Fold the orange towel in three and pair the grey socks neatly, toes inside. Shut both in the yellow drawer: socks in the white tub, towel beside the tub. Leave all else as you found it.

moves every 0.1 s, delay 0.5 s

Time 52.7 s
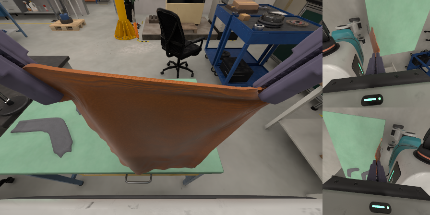C552 R531525276470595510497510400004e617496262 L468525275530595510496491600003e381492256 E500552

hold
R500502501 L500502501501500500500
R500512507502501499500e503502498 L500511507503500500500
R501522513504501499500e505506498 L500521513504499500500
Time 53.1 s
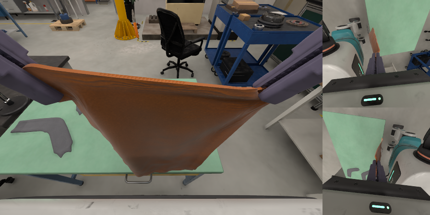C552 R531525276470595510497510400004e617496262 L468525275530595510496491600003e381492256 E500552

R501526517505501499500e506510500 L500526516505499500500
R501526519505502499500 L500526519505499500500
R500524522505502500500 L500523522505499500500
R500522525505501500500 L500521526505498500500
R501520530504501499500 L500520530505498500500
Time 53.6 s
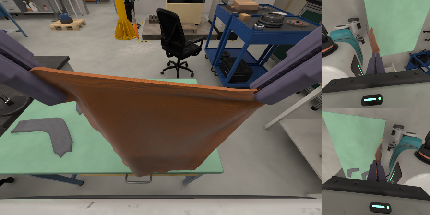C552 R531527277470595511497511401004e618496262 L468527277529595512496489599003e380493256 E500552

R501519534504501499500 L500518534504499499500e499507507
R500518536504501500500 L499517536504499499500e501506507
R500517536505502500500 L499517537505499500500
R500516537505502500500 L500516537505499500500
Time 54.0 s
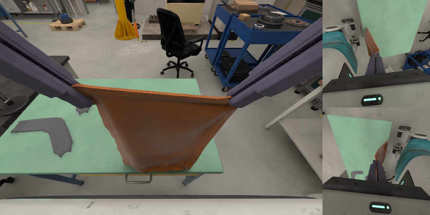C552 R531538286471594519494518402004e620501263 L468538285529594519494482598003e378497258 E500552

R500516537504501500500e497506508 L500516538504499500500
R500517537504501500500e497506508 L499517538504499500500
R500517538504501500500e496507510 L499516538505498500500
R500516538504501500500 L500516537505498500500
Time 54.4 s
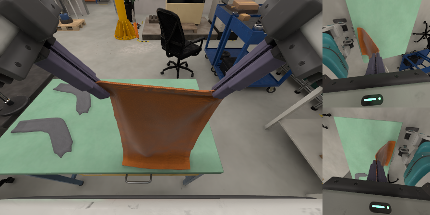C552 R531547300472593524493523403004e620505266 L468547299529593524492477597003e379500262 E500552

R501516537505502500500 L500517537504499500500
R501518535504502500500 L500517536504499500500
R500519534504501500500 L500518534504499500500
R500521531 L499521531503499500500e506507510
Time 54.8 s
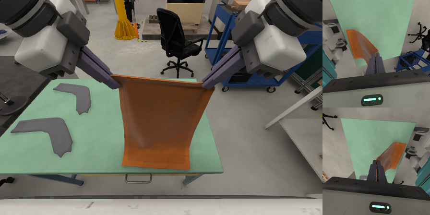C552 R531554316472591529492528404004e618509271 L468554316529591529491472596003e380503267 E500552

R500522528502501500500 L499523528503499499500e507507510
R501525524 L500525525
R501527521 L499527521501500500500
R500530518e496511507 L499529518
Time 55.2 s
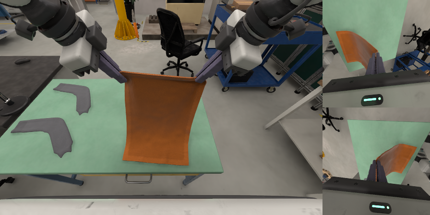C552 R531563332473590534490533406004e616513276 L468562332528590534490467594003e383507273 E500552

R500531515500500500500e495510507 L500531516500500500500
R501531514e495512507 L500532515
R501532514499500500500e495513507 L499532515500500500500
R500533514 L499532514499500500500
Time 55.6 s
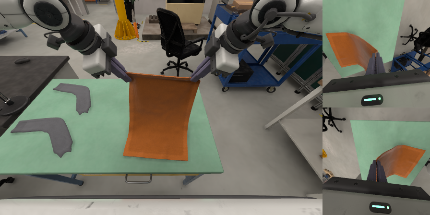C552 R531573344473589537489535407004e613518280 L468573344528589537489464593003e386510278 E500552

R501532514499500500500 L500532514
R501532514 L500532515499500499500
R501530513500500500500 L499530514
R501518508 L499518509e507506506
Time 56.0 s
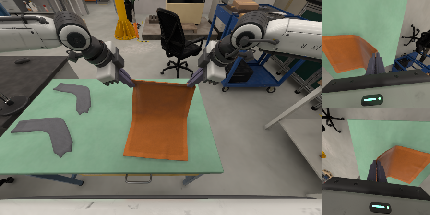C552 R531586351473589536489535407004e611523284 L468586351528589537489465593003e389516283 E500552

R501505502 Le503499502
hold
hold
hold
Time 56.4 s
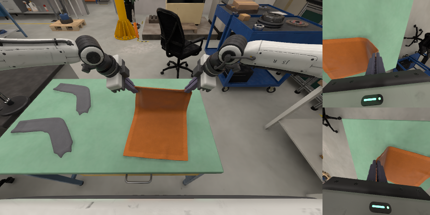C552 R531601358473590534490533406004e607530288 L469601357528590534490467594003e393524288 E500552

hold
L499500500
hold
hold
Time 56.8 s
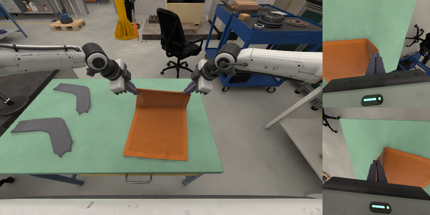C552 R531606359472590534490533406004e606532289 L469605359528590534490467594003e394525289 E500552

hold
hold
hold
R500501498 L499500499
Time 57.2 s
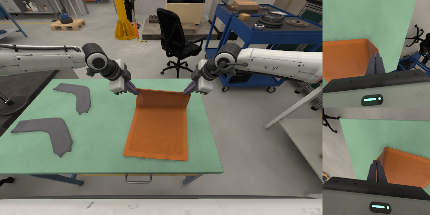C552 R531606359472590534490533406004e606532288 L468605359528590534489467594003e394525289 E500552

R496504487500502499500 L497504492500503501500
R492508475500505499500 L494508485500505501500
R491510470500506500500 L493511482500506500500
R491512469499505500500e503501498 L493512482500506500500
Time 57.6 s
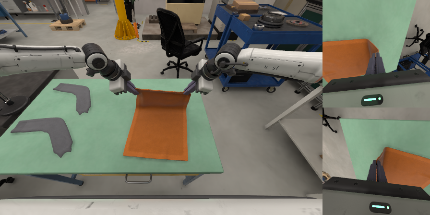C552 R531606359472590534490533406004e606532288 L468606359528590534489467594003e394525289 E500552

R492515471499505500500e500502500 L494515483500505500500
R493518473500505500500 L494517484500505500500
R494521475500504500500 L494521484500505500500
R495523477499504500500 L496523485500504500500
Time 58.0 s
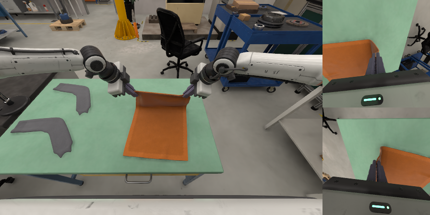C552 R529607354474590536487533407004e607532288 L467607356529590533493467594003e392526288 E500552

R496524479499504500500 L497524486500503500500
R496523482500503500500 L497523488500503500500e497508498
R497522486500502500500 L497522490500503500500e499505500
R499520490500501500526e498508501 L498519493500502500527e500507500
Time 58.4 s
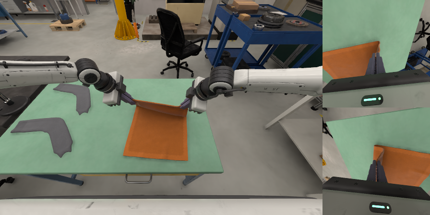C552 R526614341477590537479533408004e608534287 L464614348531590531501468595003e387529284 E500552

R500518494e496510501 L499518495e502508500
R500515496 L499515497
R500509498
hold
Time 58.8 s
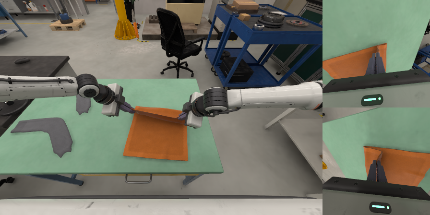C552 R524624332479590538474533409004e607540288 L462625342533590529505467594003e385533282 E500552

R500498500 L500498500
R500496500 L500497500
R500489500 L500490500
R500481499498500500500 L500481499499500501500
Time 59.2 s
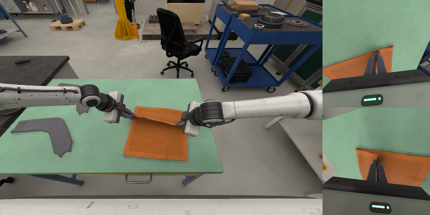C552 R523632329479590538474533409006e606545288 L462633340533590528507468594018e385536282 E500552

R500471499496499500500 L500471498497501501500
R500466502495498499526 L501466500495501502526
R502475509492497497500 L502474506493500505500
R503487517489496495500 L502487513491500508500
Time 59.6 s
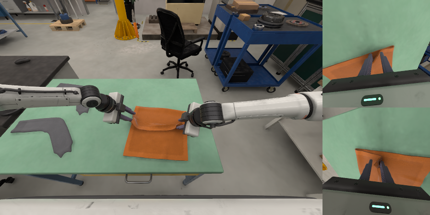C552 R523632328479590538474533409030e606545288 L462632340533590528507467594030e385536282 E500552

R504497523487496493500 L503498518489499510500e535491528
R505503526486496492500 L504503520488499511500
R506505527486495492500 L504505521488499512500
R506505527486495492500 L504506521489499512500
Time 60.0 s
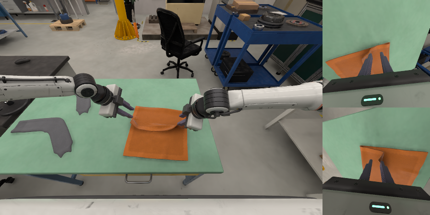C552 R523620329479592534475528407030e608538288 L462621339532591525508471595030e384531281 E500552

R506505527487495492500 L503505521489499511500
R506504525488495493500 L502504519490499511500
R504502517492497495500 L502502512494499507500
L501500505
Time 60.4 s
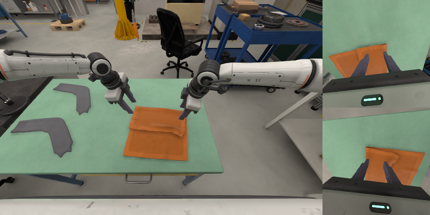C552 R525618338487598514483512402056e598534294 L463618346518598509510489599056e398527292 E500552

hold
hold
hold
hold
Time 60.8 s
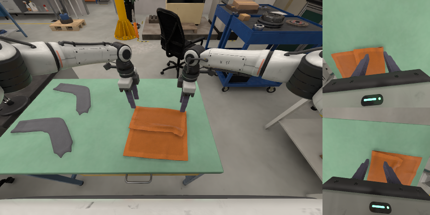C552 R528620349498600492491492401056e580537301 L465620355501600491510509599056e422532302 E500552

hold
R501500501
hold
hold
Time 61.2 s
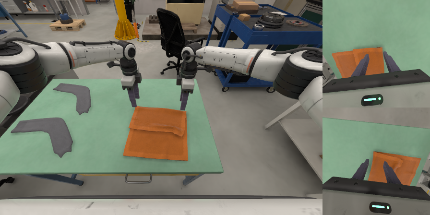C552 R528620351500599490492490401056e576537302 L465620356499599490509510599056e425533303 E500552

hold
R499515497 L500515500
R499530495500500501500 L500529499
R499534495 L500533499
R499530497500501501500 L500530499e508515501
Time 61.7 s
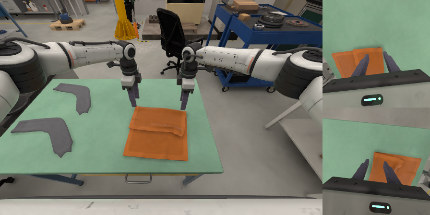C552 R528620351500599490492490401056e576537302 L465620356499600490509510599056e425533303 E500552

R498523497 L501523499
R500516499500500500496 L500515499500500500496
R500508499 L500508499
R500502498 L500503498
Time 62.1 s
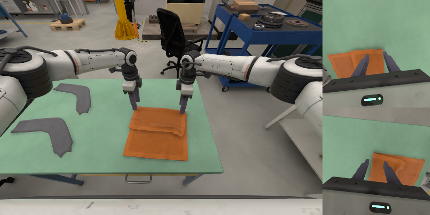C552 R528628350499599490492490401056e576541302 L465628356499599490509510599056e426537303 E500552

R500502497 L500501498
R500502497500500500496 L500501498500500500496
R500501497 L500501497
R500501497500500500496 L500501497500500500496
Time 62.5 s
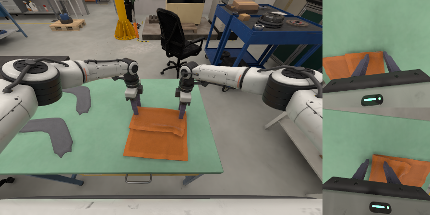C552 R528637349499599490491489401056e575546302 L465637355499599490509510599056e429543303 E500552

R500502497 L499501497
R500502497500500500496 L499501497500500500496
R501501497
R501502497500500500496 L499501498500500500496
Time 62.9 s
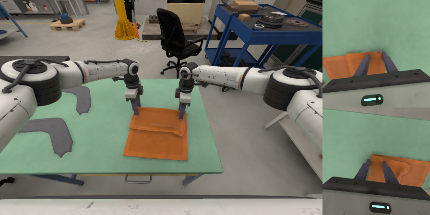C552 R527638348499599490491490401048e575546301 L465638355499599490509510599048e428543303 E500552

R500502497 L499501497
R500502497500500500496 L500502497500500500496
R500502496 L500502497
R500502497500500500496 L499501497500500501496
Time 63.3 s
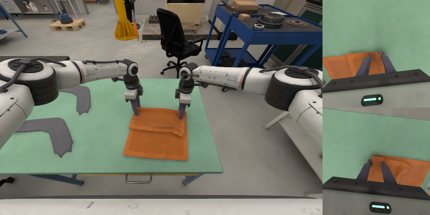C552 R527637347499599490491490401040e576546301 L465637354499599490509510599040e427542303 E500552

R500502497 L499501497
R500502497500500499496 L499502497500500500496
R500502496
R500502497500500500496 L499502498500499500496
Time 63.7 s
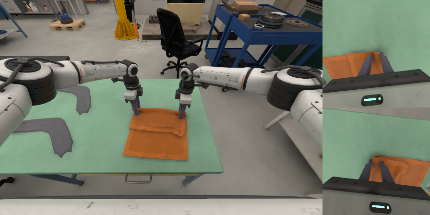C552 R527637346498599490491490401031e577546301 L465637353499599490509510599032e426542303 E500552

R501502498 L499502498
R501502499500500500496 L499502499500500500496
hold
R501502500500500500496 L499502499500500500496
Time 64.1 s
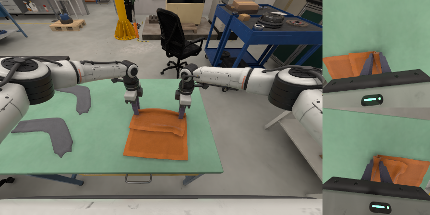C552 R527637345499599490491490401023e578546301 L465637351499599490509510599024e425541303 E500552

hold
R501502500500500500496 L499502500500500501496
hold
R501503500500500499496 L499503499
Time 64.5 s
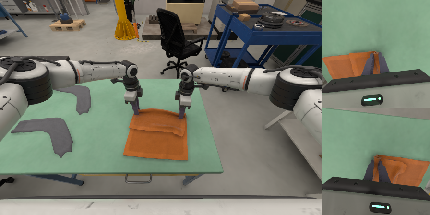C552 R527637344499599490491490401016e578546301 L465637351499600490508510599017e424541303 E500552

hold
L499503499499500500496
R501502501500500500500
L499503500500500500505
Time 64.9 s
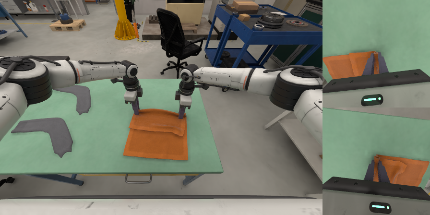C552 R527637344498599490491490401013e579546301 L465637351499600490508510599014e424541303 E500552

hold
hold
R500489493503500500500e512486499 L498489493502500500500
R499476486506500499500 L498476485504500500500
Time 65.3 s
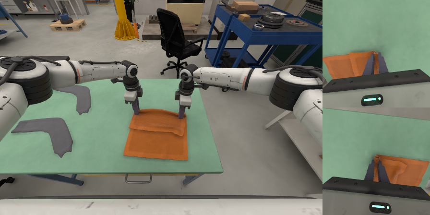C552 R527637344499599490491490401013e578546301 L465637351499600490508510599014e424541303 E500552

R499470481506500499497 L498470480505500500505
R498471480505500499497 L498471479505500500500e476470491
R498475477504500500497 L498475476504500500500e478473490
R498478473503500500497 L497478472503500500500e480476489
